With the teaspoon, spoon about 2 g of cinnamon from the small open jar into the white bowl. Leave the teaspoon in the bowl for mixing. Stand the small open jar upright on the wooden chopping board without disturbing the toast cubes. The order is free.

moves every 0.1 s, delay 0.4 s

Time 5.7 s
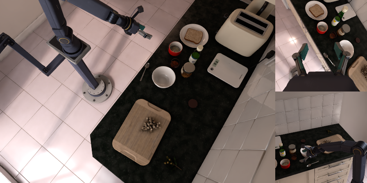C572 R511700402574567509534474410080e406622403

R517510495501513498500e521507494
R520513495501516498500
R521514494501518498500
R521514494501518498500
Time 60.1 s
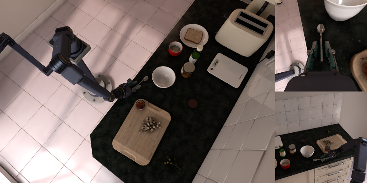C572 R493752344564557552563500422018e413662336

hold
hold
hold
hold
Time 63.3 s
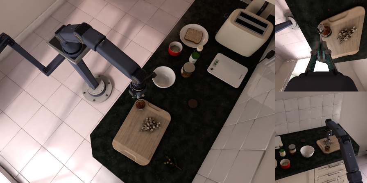C572 R496712315494600494567500426006e441651365

R500499496
hold
hold
hold
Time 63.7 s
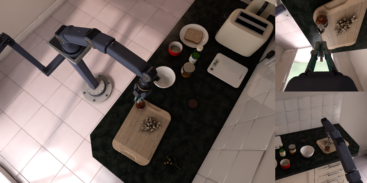C572 R496710309478595480567500426006e449660365

hold
hold
hold
hold
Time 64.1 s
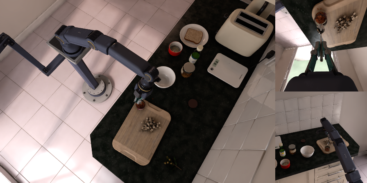C572 R496710308476595478567500426006e450661364

hold
hold
hold
hold
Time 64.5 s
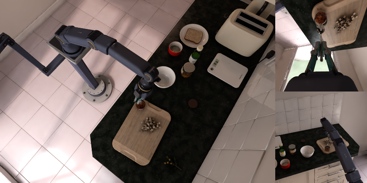C572 R496710308476595479567500426006e450661364

hold
hold
hold
hold
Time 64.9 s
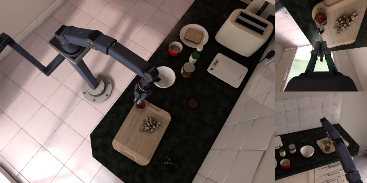C572 R496710308476595479567500426006e450661364

hold
hold
hold
R500505500499499502500
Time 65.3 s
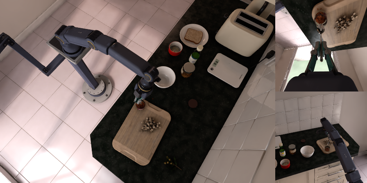C572 R496710308476595479567500426006e450661364

R501512501497499503500
R502519502496500504500
R502522501495500505500
R500523500496500504500
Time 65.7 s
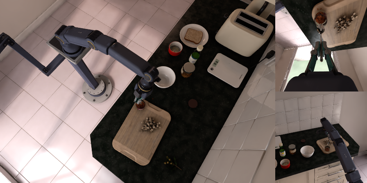C572 R496710308476595478567500426006e450662365

R499521500498500502500
R499517499
R499513498
R498509498502500498500
